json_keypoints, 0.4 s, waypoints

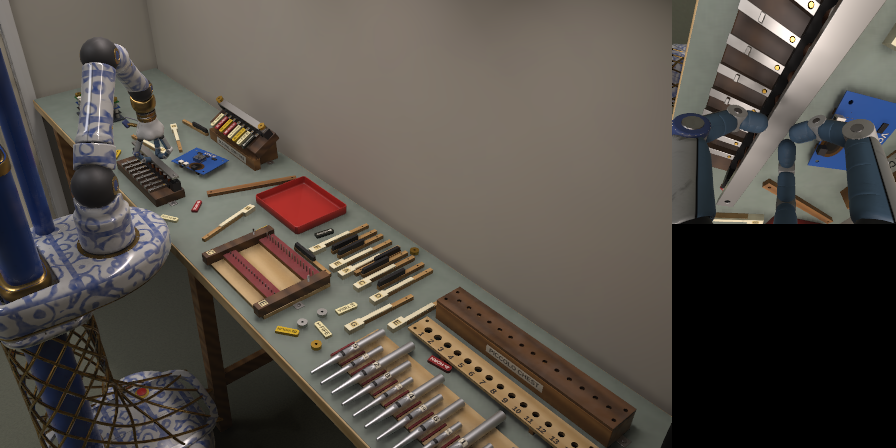R 366 399 77, 5 3 -100, 100 3 6, 20, tips 0 -26 133, 8 10 131, -11 10 130. Base. Camera -298 -1533 1153, 48 67 -57, 81 -59 -2
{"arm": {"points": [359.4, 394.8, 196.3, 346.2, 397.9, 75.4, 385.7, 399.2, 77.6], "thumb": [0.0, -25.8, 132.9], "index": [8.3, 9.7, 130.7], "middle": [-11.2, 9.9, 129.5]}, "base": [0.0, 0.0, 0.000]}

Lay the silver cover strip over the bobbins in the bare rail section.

{"arm": {"points": [359.5, 394.8, 186.3, 353.3, 398.2, 65.8, 378.6, 399.0, 67.2], "thumb": [0.0, -15.9, 127.7], "index": [7.3, -0.3, 126.7], "middle": [-11.2, 3.9, 127.5]}, "base": [0.1, 0.0, 0.000]}
